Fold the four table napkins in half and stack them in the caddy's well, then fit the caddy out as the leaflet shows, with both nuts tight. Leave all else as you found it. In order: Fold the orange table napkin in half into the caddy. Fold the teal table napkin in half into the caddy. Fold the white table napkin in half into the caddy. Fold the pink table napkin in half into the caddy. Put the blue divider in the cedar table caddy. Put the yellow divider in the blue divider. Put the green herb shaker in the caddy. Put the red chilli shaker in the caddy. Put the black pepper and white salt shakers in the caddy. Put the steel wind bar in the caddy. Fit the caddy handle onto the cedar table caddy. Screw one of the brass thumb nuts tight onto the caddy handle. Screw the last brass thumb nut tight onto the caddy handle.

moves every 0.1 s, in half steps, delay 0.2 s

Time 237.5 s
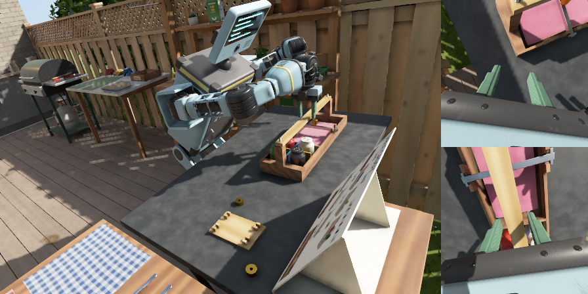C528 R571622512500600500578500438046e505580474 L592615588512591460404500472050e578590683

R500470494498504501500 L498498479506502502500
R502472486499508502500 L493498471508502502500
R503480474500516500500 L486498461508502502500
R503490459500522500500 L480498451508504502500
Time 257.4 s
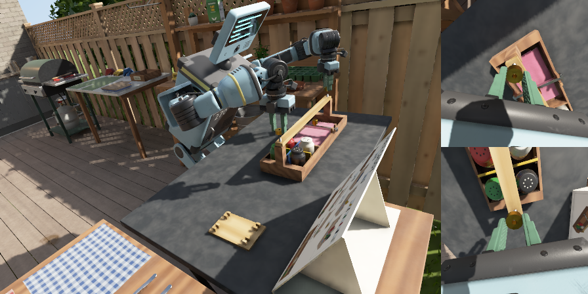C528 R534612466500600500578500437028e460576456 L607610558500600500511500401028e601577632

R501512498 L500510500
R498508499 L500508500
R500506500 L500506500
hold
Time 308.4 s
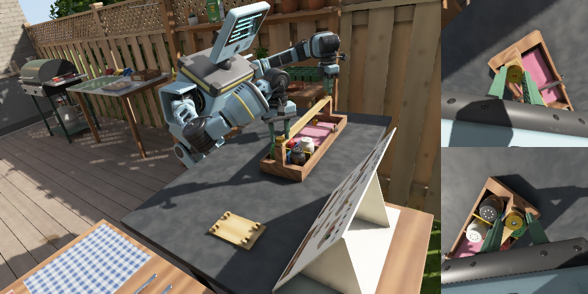C528 R534620466499600500404499473043e465597455 L607614558500600500511500401028e601578632

R500500500500400500500
R500500500500398500500
R502500501500398500500
R502500499500400500500
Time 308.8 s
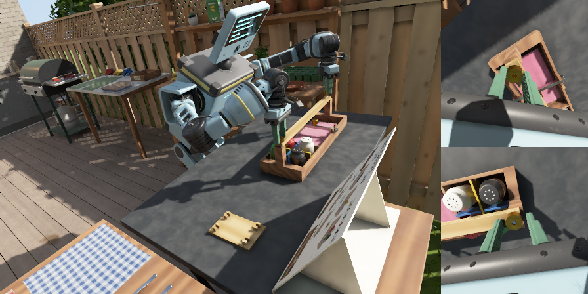C528 R534620466499600498456498410043e465597455 L607614558500600500511500401028e601578633

R501500498500400500500
R500500500500400500500
R499500502500400500500
R500500500500400500500
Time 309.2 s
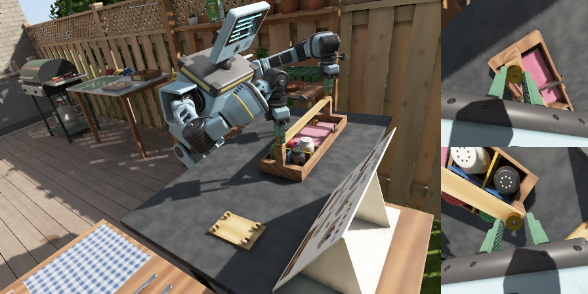C528 R534620466501600499529499404043e465597455 L607614558500600500511500401028e601578632

R500500500498428499500
R500500500498468499500
hold
hold
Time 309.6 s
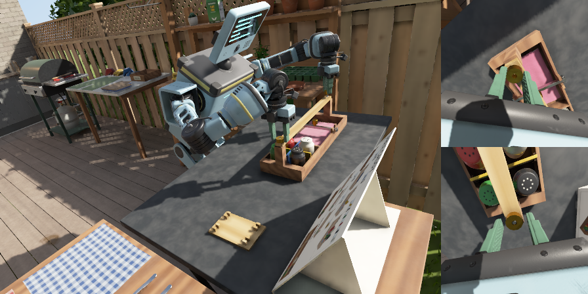C528 R534620466502600499576498435043e465597455 L607614558500600500511500401028e601578633

hold
R502498501500502500497
R502498501500500500497
R500500500500500500497
hold
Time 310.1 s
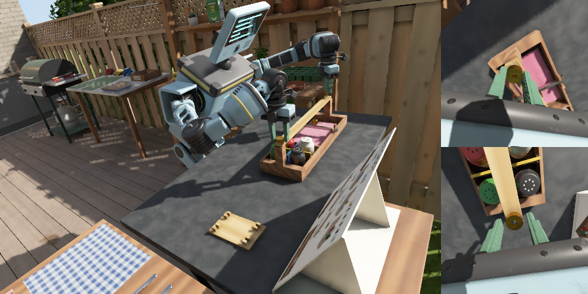C528 R535619466502600499578498438040e465597455 L607614558500600500511500401028e601578633

R500500500500500500497
hold
R500500500500500500497
hold
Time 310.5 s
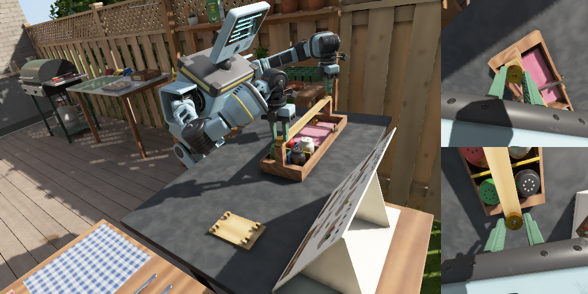C528 R535620466502600499578498438034e465597455 L607614558500600500511500401028e601578632

R500500500500500500497
R500500500
R500500500500500500497
hold
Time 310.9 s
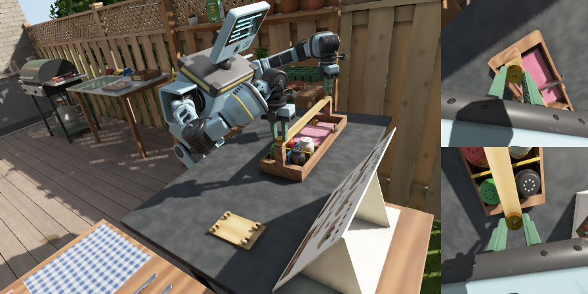C528 R534620466501600499578498438028e465597455 L607614558500600500511500401028e601578633

R500500500500500500497
R501500498500500500497
R501500498500500500497
R501500498500500500497
R500500500500500500497
R500500500500500500497
R500500500500500500497
R501500498500500500497
R501500498500510500497
R501500498500540500500
R500500500500568500500
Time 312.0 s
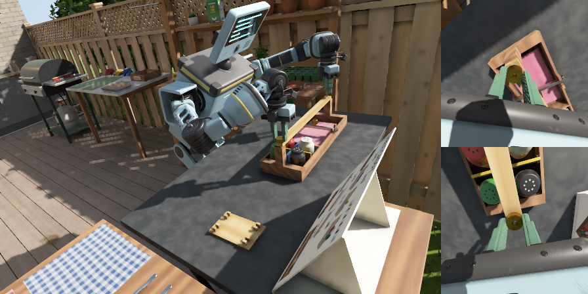C528 R534620466501600499577499436028e465598455 L607614558500600500511500401028e601578633

R502500501500580500500
R500500500500582500500
R500500500499568498500
R499500502499546498500
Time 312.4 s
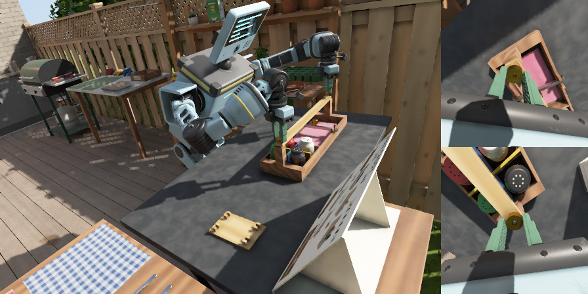C528 R535620466500600499534499406030e466597455 L607614558500600500511500401028e601578632

R499500502498532499506
R498500501500526500500
R500500500500532500500
R500500500500552500506
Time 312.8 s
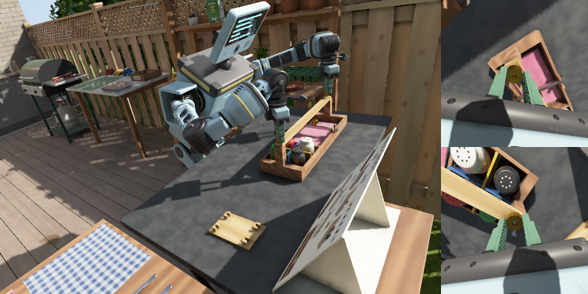C528 R534620466500600498506498400028e465597455 L607614557500600500511500401028e601578632

R500500500500572500500
R500500500500482500506
R500500500498450499506
hold
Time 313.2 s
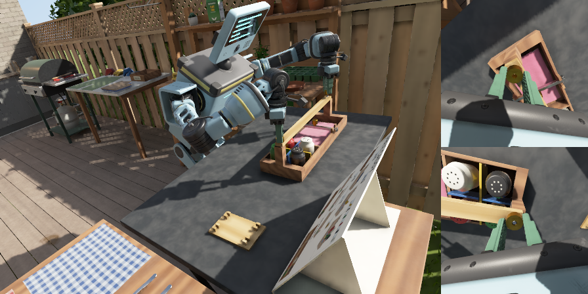C528 R534620466499600499474499403030e466597455 L607614557500600500511500401028e601578633

R500500500500500500506
hold
R500500500500500500515
hold
hold
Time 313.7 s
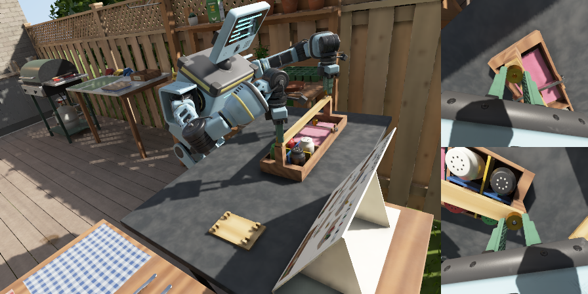C528 R534620466500600498496498400028e465597455 L607614558500600500511500401028e601578633

hold
hold
R500500500502500501500
Re492488498
R499500502502500501500
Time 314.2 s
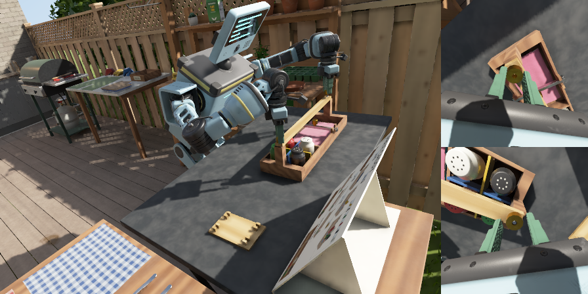C528 R534620466500600498496498400043e465597455 L607614558500600500511500401028e601578632

R499500502502500501500e492490498
Re496496499
R501498498
hold
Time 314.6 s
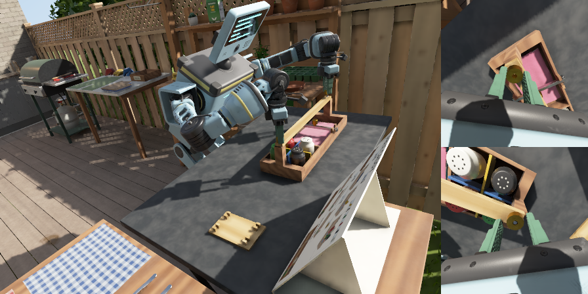C528 R534620466500600500496500400043e464595455 L607614558500600500511500401028e601578633

R500500500500494500500
R500500500500458500500
R500500500500420500500
R500500500500400500500
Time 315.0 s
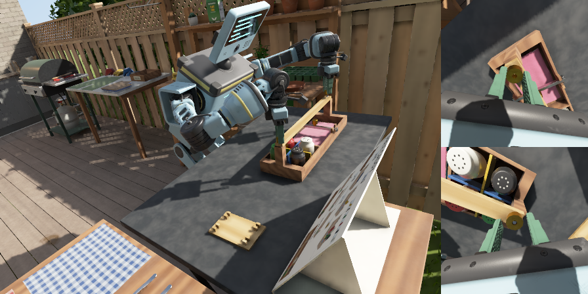C528 R534620466500600500508500400043e464595455 L607614558500600500511500401028e601578633

R500500500500396500500
R500500500500398500500
R500500500500420500500
R500500500500460500500
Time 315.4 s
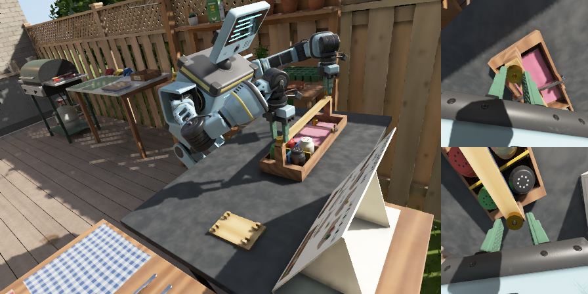C528 R534619466500600500574500433043e465596455 L607614558500600500511500401028e601578633

hold
hold
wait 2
R499500502500500500497
R499500502500500500497
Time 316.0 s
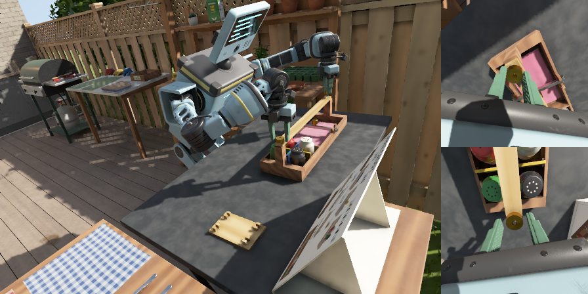C528 R534619466500600500585500447043e465596455 L607614558500600500511500401028e601578633

R500500500500500500497
hold
R500500500500500500497
R500500500
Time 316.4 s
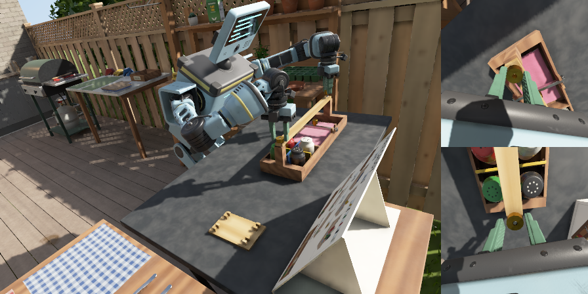C528 R534619466500600500585500447037e465596455 L607614558500600500511500401028e601578633

R500500500500500500497
hold
R500500500500500500497
hold
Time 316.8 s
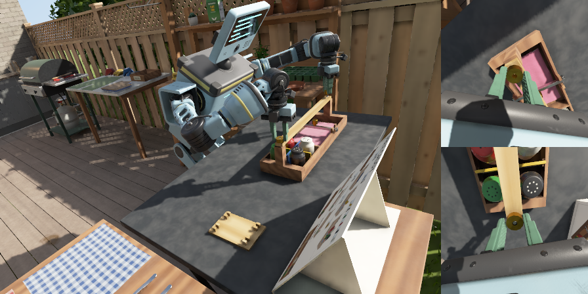C528 R534620466500600500585500447031e465596455 L607614558500600500511500401028e601578633

R500500500500500500497
hold
R500500500500500500497
R500500500500500500497
R500500500500500500497
R500500500500500500497
R500500500500500500497
R500500500500500500497
R500500500500500500497
R500500500500500500497
R500500500500500500497
R500500500500500500497
R500500500500500500497
R500500500500500500497
R500500500500502500497
R500500500500508500497
R500500500500516500500
R500500500500522500500
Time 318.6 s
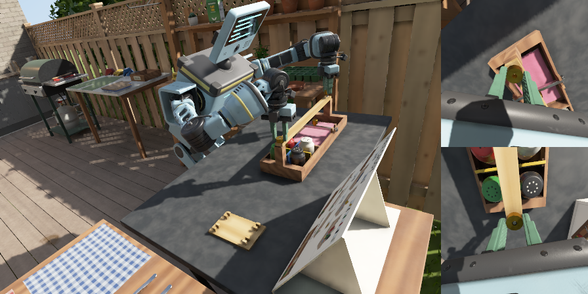C528 R535620466500600500584500446029e465596455 L607614558500600500511500401028e601578633

R500500500500524500497
R500500500500522500497
R500500500500522500497
R500500500500522500497
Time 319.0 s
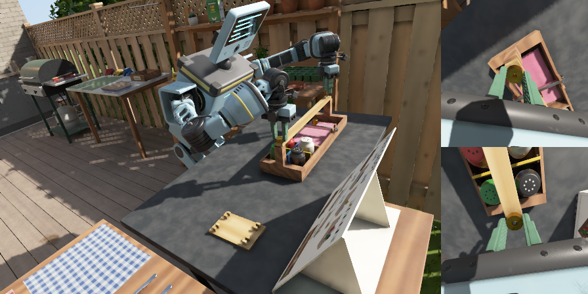C528 R535620466500600500576500435029e465596455 L607614558500600500511500401028e601578633

R498500499500522500497
R500500500500522500500
R500500500500518500500
R500500500500512500500
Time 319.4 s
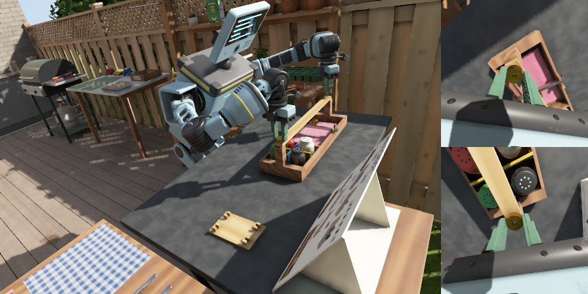C528 R535620466500600500563500423029e465596455 L607614557500600500511500401028e601578633

R500500500500508500500
R500500500500508500500
R500500500500498500500
hold
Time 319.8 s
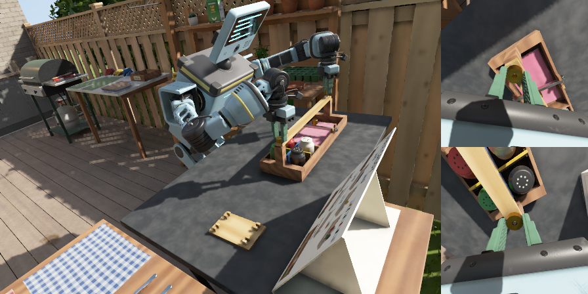C528 R535620466500600500557500418029e465596455 L607614558500600500511500401028e601578633

hold
hold
hold
R500500500500500500514
hold
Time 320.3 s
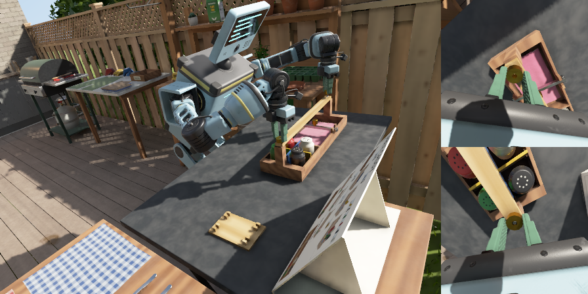C528 R535620466500600500558500419029e465596455 L607614558500600500511500401028e601578633

hold
hold
hold
R500500500500478500500
R500500500500436500500
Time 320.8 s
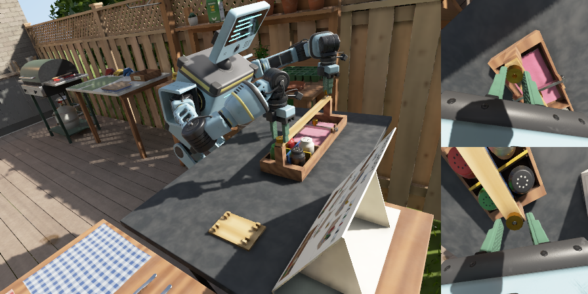C528 R535620466500600500558500419043e465596455 L607614558500600500511500401028e601578633

R500500500500430500500
R498500499500462500500
hold
R500500500500498500500
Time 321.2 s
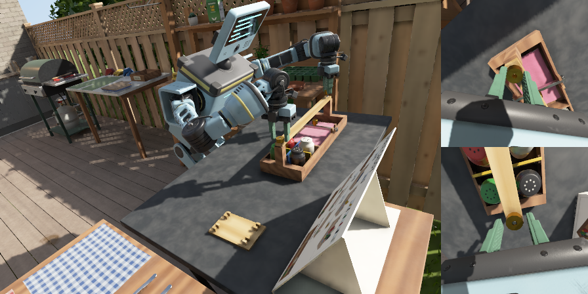C528 R535619466500600500582500442043e465596455 L607614558500600500511500401028e601578633

hold
hold
hold
R500500500500502500492
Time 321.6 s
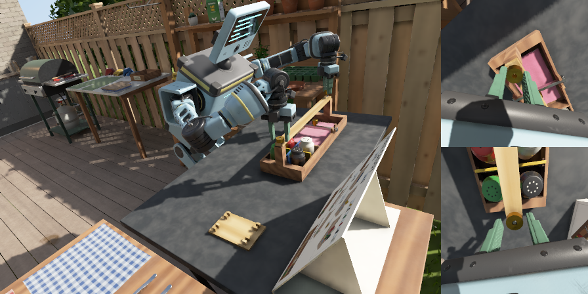C528 R534620466500600500585500447043e465597455 L607614558500600500511500401028e601578633

hold
R500500500500500500500
R500500500500500500492
hold
R500500500500500500492
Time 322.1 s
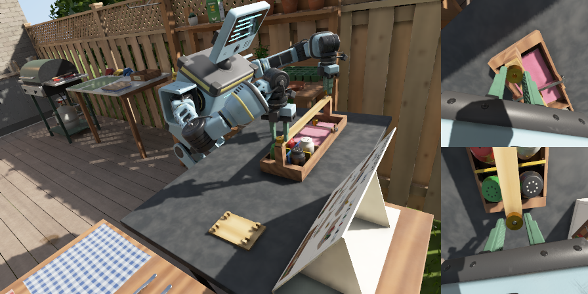C528 R534620466500600500584500446029e465597455 L607614558500600500511500401028e601578633

hold
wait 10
R500500500500504500500
R500500500500512500500
R500500500500520500500
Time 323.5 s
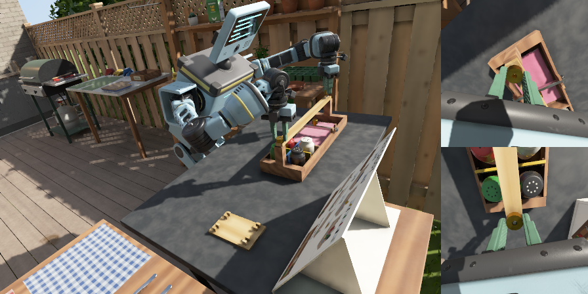C528 R534620466500600500584500446029e465597455 L607614558500600500511500401028e601578633

R500500500500522500500
R500500500500522500500
R500500500500522500500
R500500500500522500500
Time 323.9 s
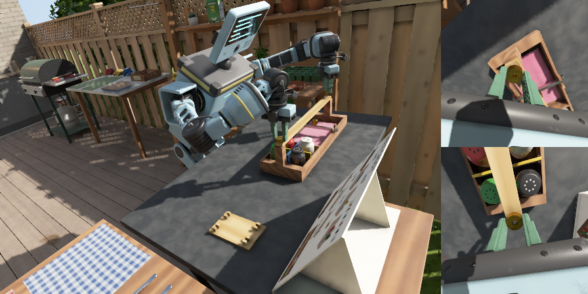C528 R534620466500600500576500435028e465597455 L607614558500600500511500401028e601578633

R500500500500524500500
R500500500500524500500
R500500500500522500500
R498500499500516500500
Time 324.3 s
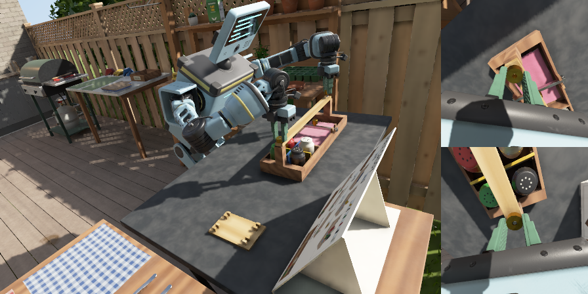C528 R535620466500600500565500424028e465597455 L607614558500600500511500401028e601578633

R500500500500494500500
hold
hold
R500500500500500500492
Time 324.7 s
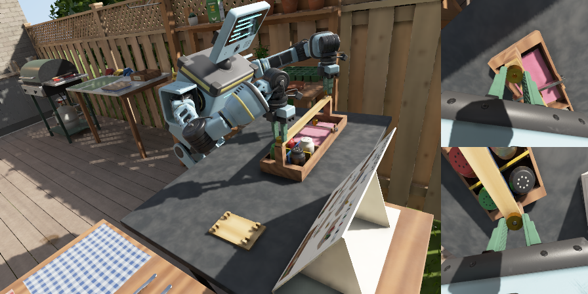C528 R535620466500600500563500422028e466597455 L607614558500600500511500401028e601578633

hold
R500500500500500500516
hold
hold
hold
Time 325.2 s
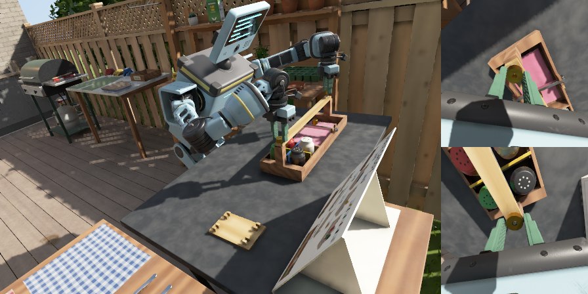C528 R535620466500600500563500422044e466597455 L607614558500600500511500401028e601578633

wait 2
R500494500
R500488500500500500503
R500480500e496474499
R498472501500500500504e496466499
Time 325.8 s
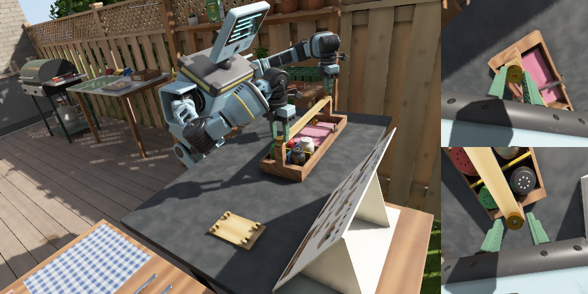C528 R535619466500600500563500422044e466597455 L607614557500600500511500401028e601578633

R489466501500504500500e492466498
R479466502500506500512e485470496
R462472504500512500500e463466492
R445478506500516500512e439462488
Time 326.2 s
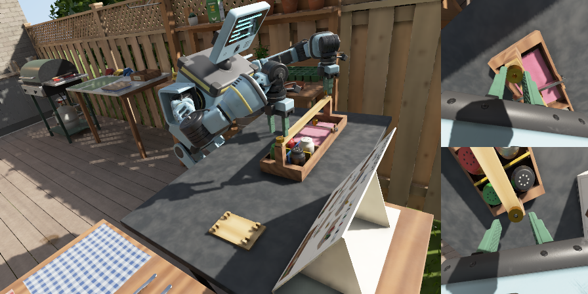C528 R532612467500600500561500421063e463589455 L607614558500600500511500401028e601579632

R428486507500522500500e418460490
R419494509500524500512e413464493
R416494510500526500500e412474497
R414492510502526501511e412472503
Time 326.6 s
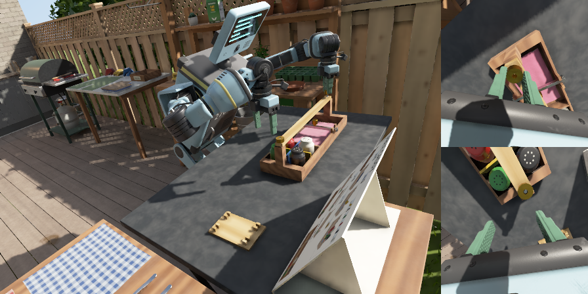C528 R520609468500600500551500414082e453583453 L607614558500600500511500401028e601578632

R414494510502526501500e414486506
R417494508500526500512
R425494509500524500500
R436494507502520501500
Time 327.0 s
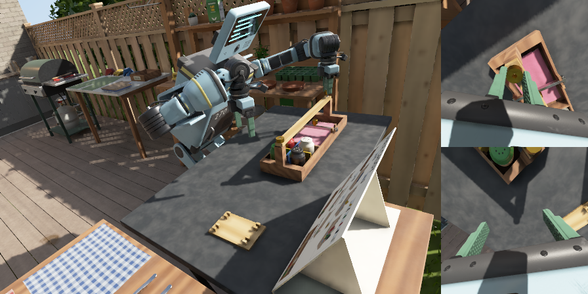C528 R502607470500600500533500406105e433578453 L607614558500600500511500401028e601578633

R453496504502514501500
R472498503499508502500
R487500501
hold
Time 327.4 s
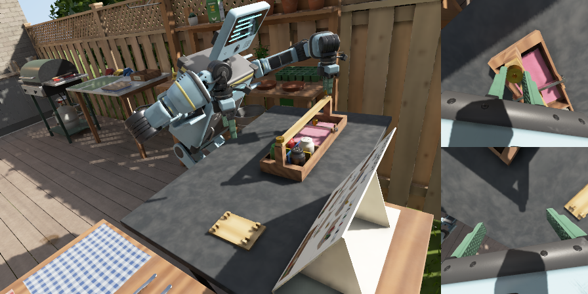C528 R490606472500600500520500402110e420581455 L607614558500600500511500401028e601578633

R500500500
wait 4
L499502502
L499504502
L500506500
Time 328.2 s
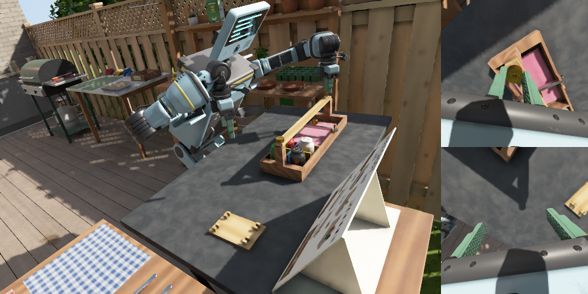C528 R489606472500600500520500402110e420581455 L607614558500600500511500401028e601578633

L500506500
L500506500
L500504500
L500504500
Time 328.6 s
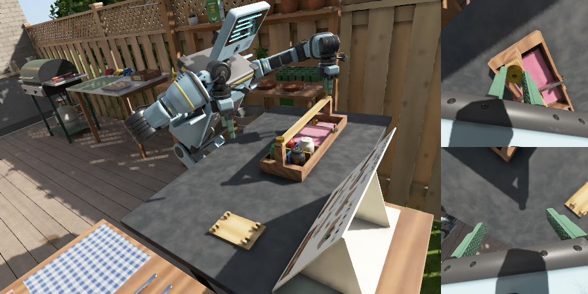C528 R489606472500600500520500402110e420581455 L607615558500600500511500401028e602579633

L500504500
L500504500
L500504500
L500506500
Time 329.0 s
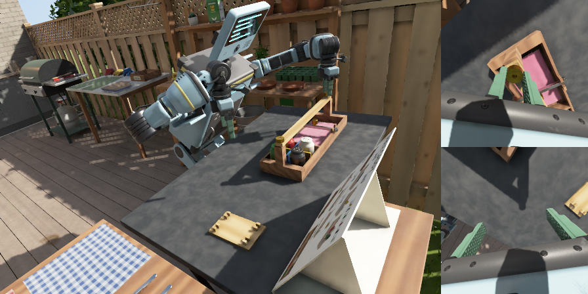C528 R489606472500600500520500402110e420581455 L607616558500600500511500401028e602580633

hold
L500500500
hold
hold
hold
hold
hold
L500500500500500500506
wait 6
L500500500500506500500
L500500500500518500500
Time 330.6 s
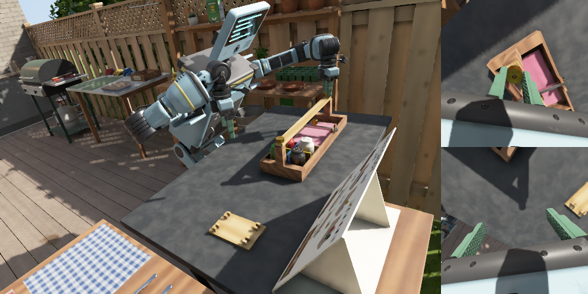C528 R489606472500600500520500402110e420581455 L607617558500600500511500401027e602580633

L500500500500528500500
L500500500500530500500
L500500500500532500500
L500500500500532500500
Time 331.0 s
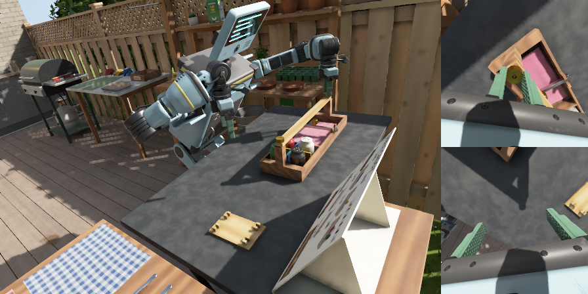C528 R489606472500600500520500402110e420581455 L607617558500600500497500400027e602581633

L500500500500532500500
L500500500500530500500
L500500500500530500500
L500500500500530500500
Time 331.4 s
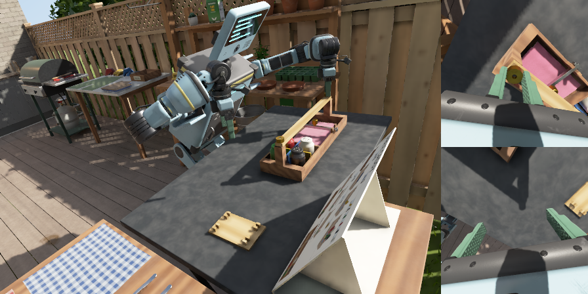C528 R489606472500600500520500402110e420581455 L607617558500600500476500403027e602581633

L500500500500532500500
L499500502500532500500
L498500501500530500500
L498500501500530500500
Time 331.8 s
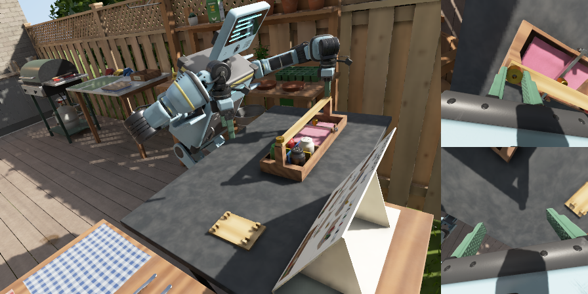C528 R489606472500600500520500402110e420581455 L607617558500600500452500412027e602582633

L500500500500532500500
L500500500502532501500
L500500500502530501500
L500500500500530500500
